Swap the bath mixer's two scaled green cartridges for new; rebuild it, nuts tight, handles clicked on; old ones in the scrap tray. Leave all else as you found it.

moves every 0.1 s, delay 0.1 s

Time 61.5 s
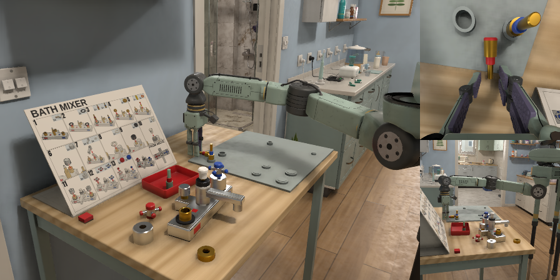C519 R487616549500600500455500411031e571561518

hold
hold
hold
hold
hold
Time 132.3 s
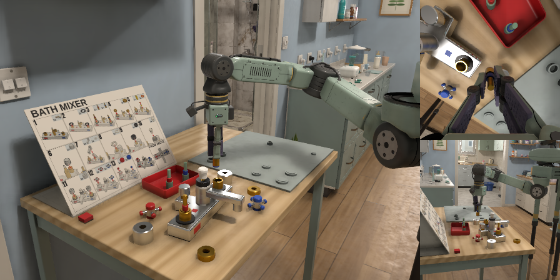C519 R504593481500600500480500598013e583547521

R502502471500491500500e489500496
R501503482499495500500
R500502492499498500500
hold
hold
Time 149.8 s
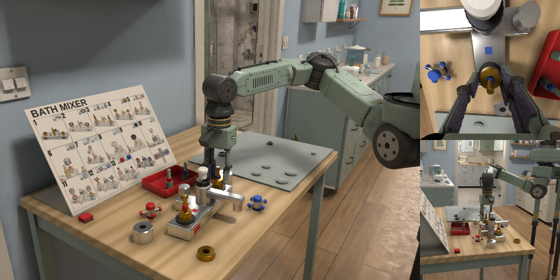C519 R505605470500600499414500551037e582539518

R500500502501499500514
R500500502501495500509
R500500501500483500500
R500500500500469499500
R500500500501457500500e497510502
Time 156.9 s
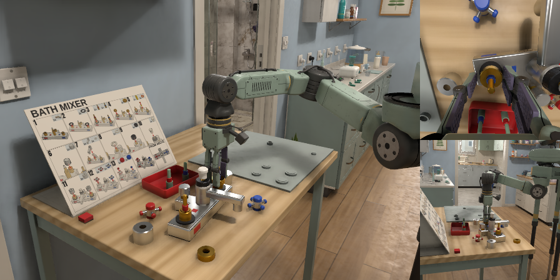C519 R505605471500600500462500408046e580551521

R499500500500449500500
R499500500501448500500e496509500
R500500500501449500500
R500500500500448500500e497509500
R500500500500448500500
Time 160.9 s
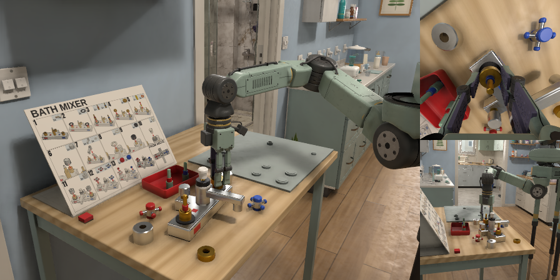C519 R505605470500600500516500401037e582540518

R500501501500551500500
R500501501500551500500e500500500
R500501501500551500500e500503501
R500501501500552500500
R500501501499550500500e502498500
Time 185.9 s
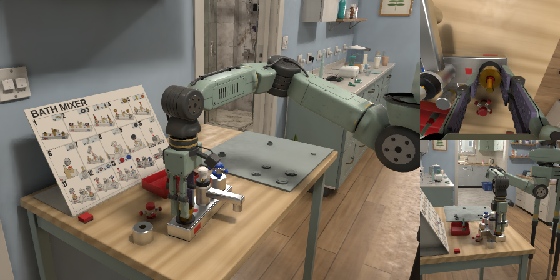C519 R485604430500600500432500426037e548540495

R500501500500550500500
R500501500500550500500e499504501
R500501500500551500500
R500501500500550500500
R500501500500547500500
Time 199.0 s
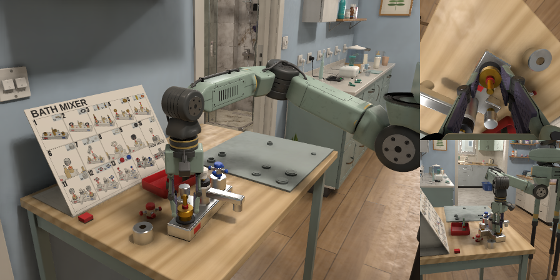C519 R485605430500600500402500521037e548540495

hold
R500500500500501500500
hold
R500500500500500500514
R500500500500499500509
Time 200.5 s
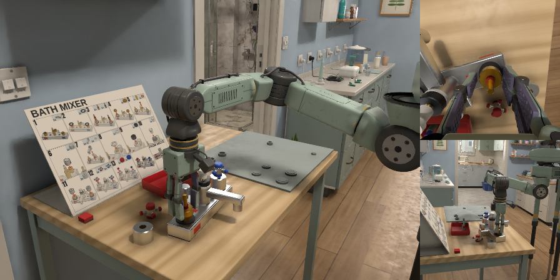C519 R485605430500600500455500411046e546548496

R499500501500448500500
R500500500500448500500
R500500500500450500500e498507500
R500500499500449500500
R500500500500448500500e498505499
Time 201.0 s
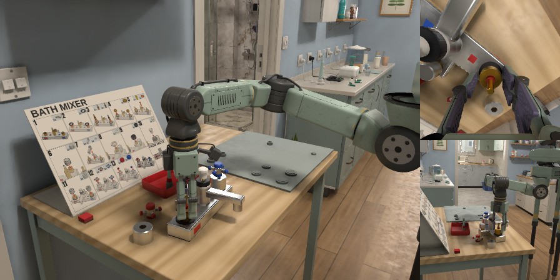C519 R485605430500600500549500413046e545553497

R500501500500448500500
R499500500500450501500
R499500499500450501500e499505500
R500500499501448500500
R500500500501449500500e498506499
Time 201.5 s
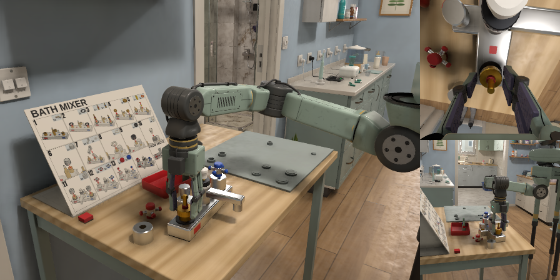C519 R484605430500600500598500483046e544556496

R500500500500449500500e499505500
R501500500500448500500
R501500499500449500500e499503499
R500500499500450500500
R500500500500449500500
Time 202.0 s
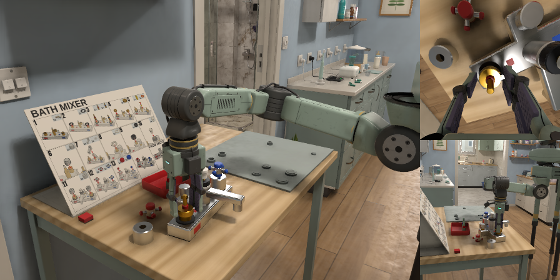C519 R485605430500600500570500572046e544559496

R500500500500448500500e499505500
R500500500500451500500
R500500500500462500500
R500501500500477500482e501500501
R500500500
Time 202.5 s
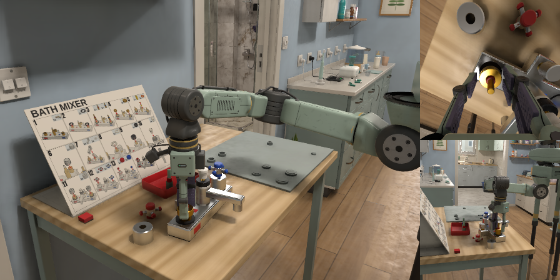C519 R485605430500600500490500600046e544561496

R500499500500502500500
R500500500500516500500
R500500499500530500500
R500500499500541500500e500495499
R500500499500548500500
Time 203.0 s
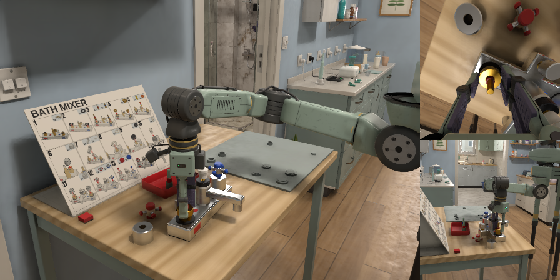C519 R485605430500600500530500595037e544560496

R500500500500550500500
R500500500500552500500e501493500
R500500500500551500500
R499500499500551500500
R499500499500551500500e501493500
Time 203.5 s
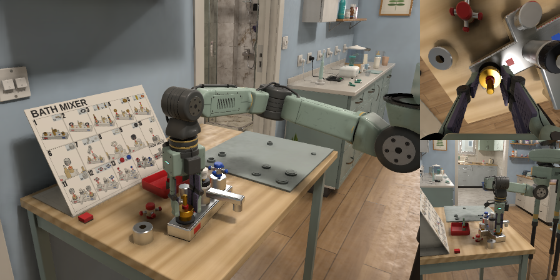C519 R485605430500600500592500539037e544558496

R499500500500551500500
R499500500500552500500
R499500500500552501500e502494501
R499500500500550501500
R499500500500550501500e502493501
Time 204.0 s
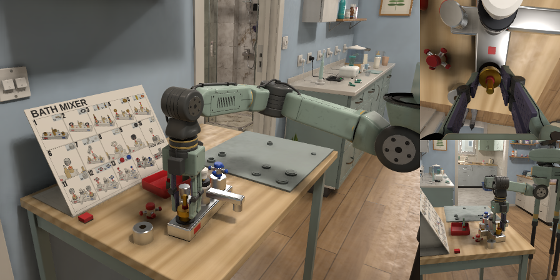C519 R485605430500600500579500438037e545555496

R499500500500552501500
R499500500500552501500e503491501
R500500500500551501500
R500500500500551501500e502489499
R500500500500551500500
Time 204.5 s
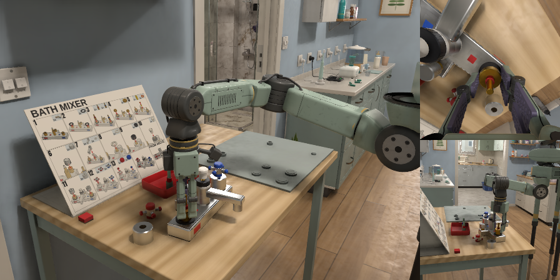C519 R485605430500600500492500400037e546550497

R500500500500551500500
R500500500500552500500e502490499
R500500500500552500500
R500500500500551500500e502489498
R500500500500551500500
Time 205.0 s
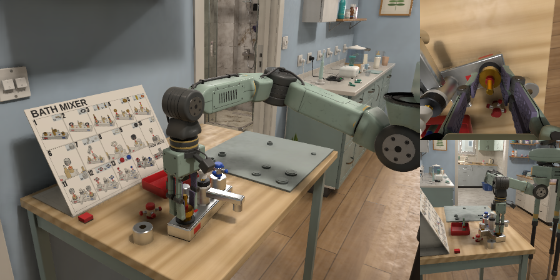C519 R485605430500600500418500443037e547545496

R500500500500551500500e502488497
R500500501501550499500
R500500501500541500500
R500500500500527500500
R501500501500515500500e501494498
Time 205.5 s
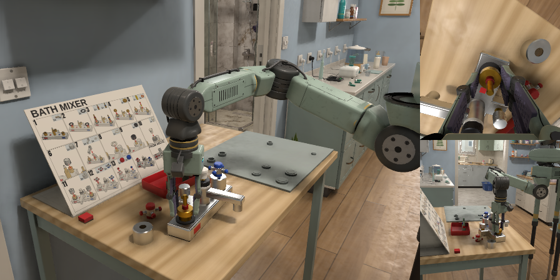C519 R485605430499600500402499521038e548541495

R500500500500505500500
hold
hold
R500500499500499500515
R500500500500496500509
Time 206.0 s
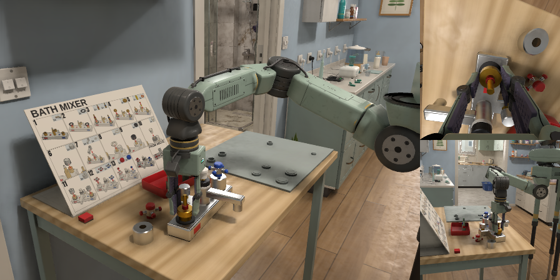C519 R485605430500600500404500528038e548540495

R500500500500484500500
R500500500500474500500
R500500500500477500500
R500500500500484500500e499501500
R500500500500485500500
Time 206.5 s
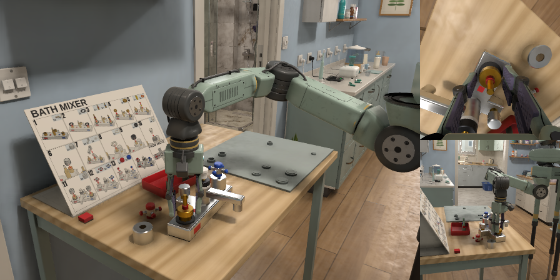C519 R485605430500600500400500492046e548542495

R500500500500485500482
hold
R500500500500502500500
R500500500500515500500
R500500500500525500500e501493498
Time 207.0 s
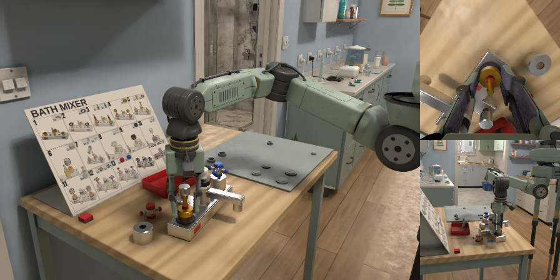C519 R485605430500600500400500491038e548543496

R500500500500523500500
R500500500500516500500
R500500501500516500500
R501500501500518500500
R501500500500513499500
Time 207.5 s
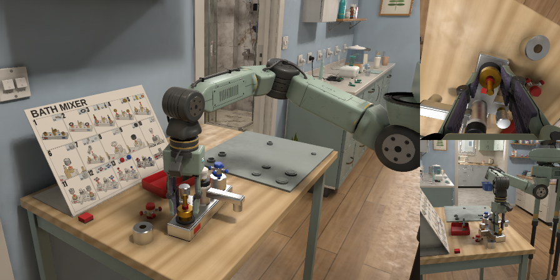C519 R485605430500600500404500528037e548541495

R500500499
hold
R500500500500501500500
hold
R500500499500501500514
R500500499500501500511
hold
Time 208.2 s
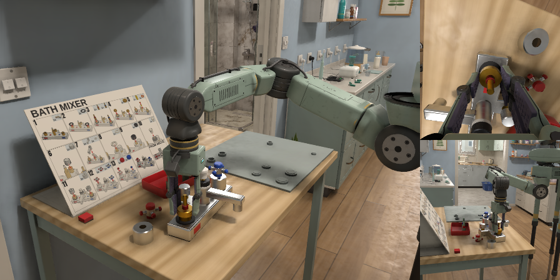C519 R485605430500600500404500529042e548541495

hold
R500498501
R500486501e503491498
R500473500e504485496
R498466499e502485494
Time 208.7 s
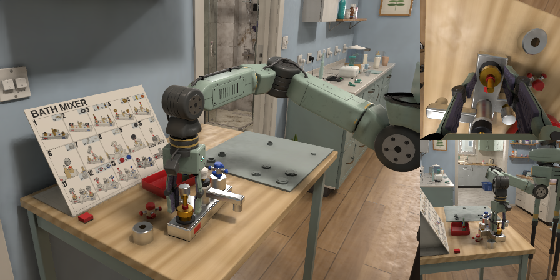C519 R485601430500600500404500530048e549537494

R494467498500500500517e499487491
R479477493e488494482
R464491488e477503472
R456508485e472510466
R456521485
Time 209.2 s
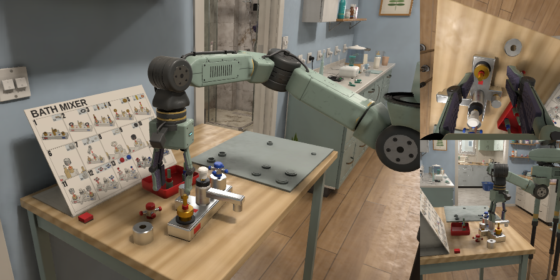C519 R471590426500600500404500530065e541536483

R467531489
R480536494
R489531497
R496521499
R499511499
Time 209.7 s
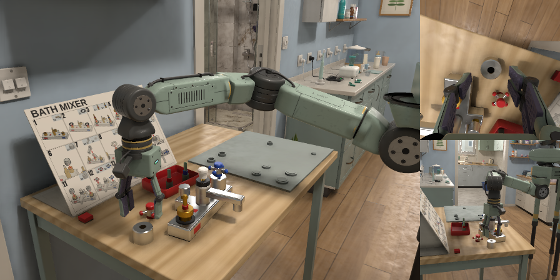C519 R461605422500600500404500530065e533546475

hold
hold
hold
hold
R500511501e500502501
R500521501500500500487e499506502
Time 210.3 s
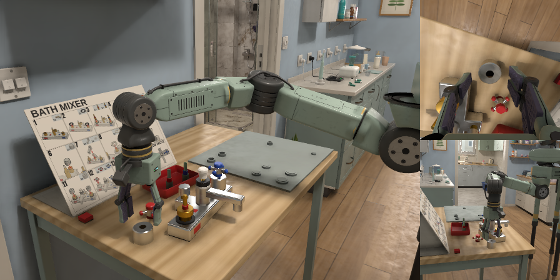C519 R460607422500600500404500530065e533547476

R500522501
R501516500
R501508500
R500502500
hold
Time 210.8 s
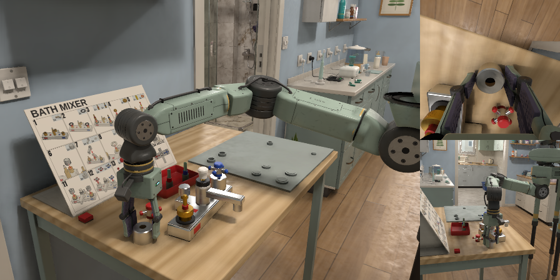C519 R461615422500600500404500530052e533550477

R500500500500500500460
R500500500500500500460
R500500500500500500460
R500500500500500500460
R500500500500500500490
R500500500500500500490
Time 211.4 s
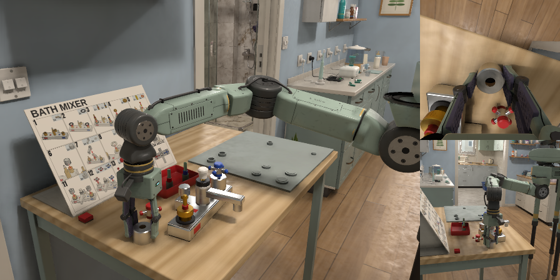C519 R461615422500600500404500530045e533550477

R500500500500500500490
hold
hold
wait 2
R500486500
R502470500
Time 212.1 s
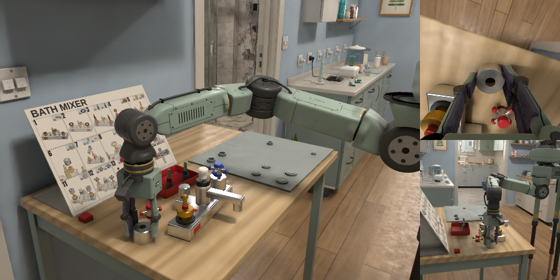C519 R461613422500600500404500530045e533549477

R507458502e507478501
R513452504e511472504
R524454508
R534463511
R539478514
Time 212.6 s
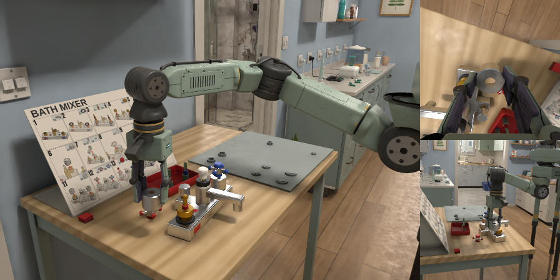C519 R471590426499600500405499530045e541536483

R539490513
R531499510e519493521
R520503507e512495512
R510503504
R503502501
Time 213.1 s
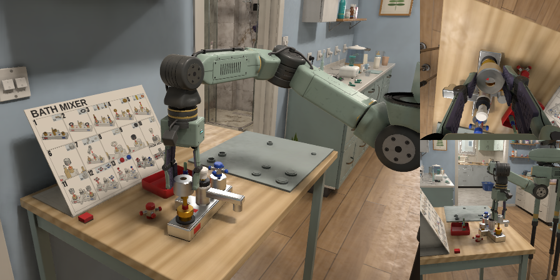C519 R485588430499600500404499530045e550532493

hold
hold
R500505500
R499512500
R499522500
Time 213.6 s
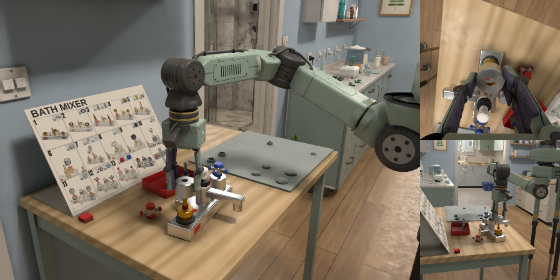C519 R485591430500600500405500530045e550534493

R500528500
R500527500
R500523500e498508502
R500518500
R500512500
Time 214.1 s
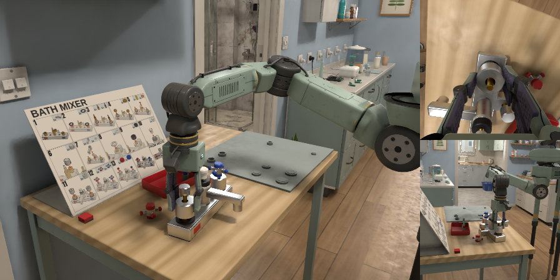C519 R485605430500600500404500530045e548540495

R500505500
hold
R500501500
hold
R500501500500500500515
R500501500500500500511
hold
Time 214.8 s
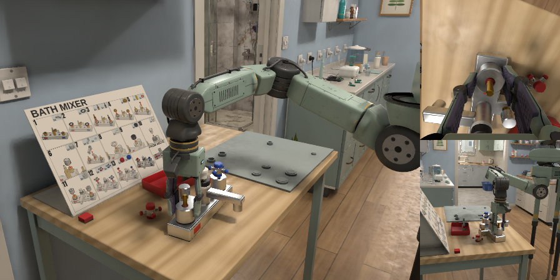C519 R485606430500600500405500530049e548540495

hold
R500498500
R500487500
R500475500
R500466500500499500500e504484496
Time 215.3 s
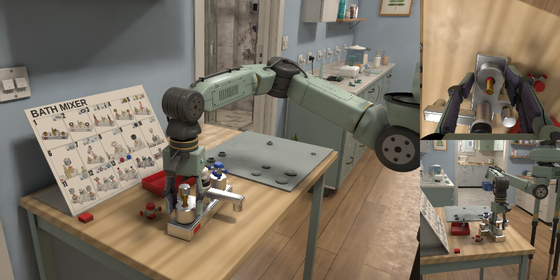C519 R485602430500600500404500530056e549538494

R498465502500496500520e503484494
R489474507500491500500e499492494
R480486513500486499500
R475495517500483499500
R474502517500483500500
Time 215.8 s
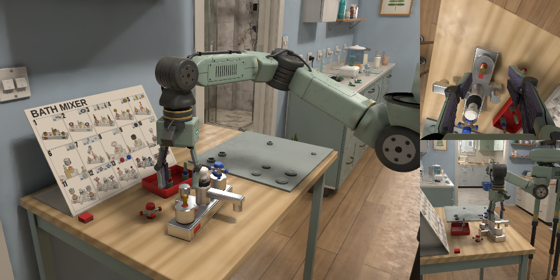C519 R477589435500600500401501510075e547536492

R473506518501483501500
R474510517501483501500
R477516515500482500500e491511494
R479521514500482500500
R485525510501483501500
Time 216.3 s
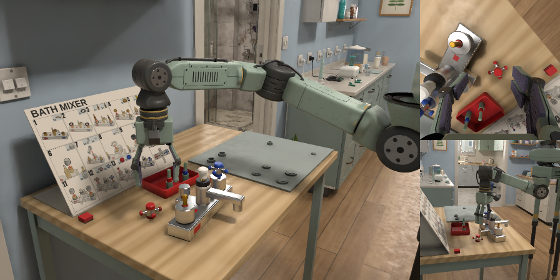C519 R465594444501600500402501479076e542544488

R490528506500484501500
R494524504500487501500
R498518502500490501500
R500509500
R500503500
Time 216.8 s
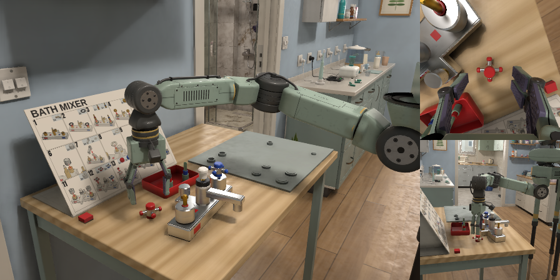C519 R461606446500600500410500456076e540551489

hold
hold
R500507500
R500514500
R500519501e499506501
